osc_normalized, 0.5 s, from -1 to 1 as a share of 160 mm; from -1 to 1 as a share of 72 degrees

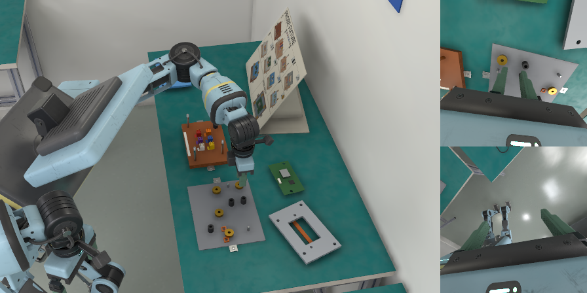R 328 -281 347, 0 0 -100, 0 -100 0, 110. L 516 325 81, 0 1 -100, 46 -89 -1, 27. Base. Camera 785 -789 1337, -21 68 -70, 96 29 0

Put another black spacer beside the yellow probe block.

[0.000, 0.000, 0.000, 0.000, 0.000, 0.000, -1.00, 0.092, -0.145, -0.184, -0.004, 0.002, 0.001, 0.52, 0.000, 0.000, 0.000]
